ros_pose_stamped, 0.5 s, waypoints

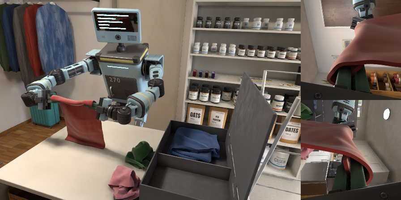R 650 -110 1077, 1 99 12, -28 -11 95, 3. L 657 81 1087, 1 -99 13, 27 -13 -96, 3. Base. Camera 1453 667 1467, -90 -28 -35, -31 95 4
right_pose: {position: {x: 0.6502, y: -0.1097, z: 1.0766}, orientation: {x: -0.090, y: 0.658, z: 0.740, w: 0.107}}
right_gripper: {position: 0.0029}
left_pose: {position: {x: 0.6570, y: 0.0809, z: 1.0866}, orientation: {x: 0.085, y: 0.652, z: -0.746, w: 0.105}}
left_gripper: {position: 0.0029}
base: {forward: 0.0000, left: 0.0000, turn_left: 0.000}

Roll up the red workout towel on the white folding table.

right_pose: {position: {x: 0.6245, y: -0.1096, z: 1.0381}, orientation: {x: 0.029, y: 0.659, z: 0.751, w: -0.028}}
right_gripper: {position: 0.0000}
left_pose: {position: {x: 0.6329, y: 0.0809, z: 1.0482}, orientation: {x: -0.033, y: 0.655, z: -0.754, w: -0.031}}
left_gripper: {position: 0.0002}
base: {forward: 0.0000, left: -0.0001, turn_left: 0.000}
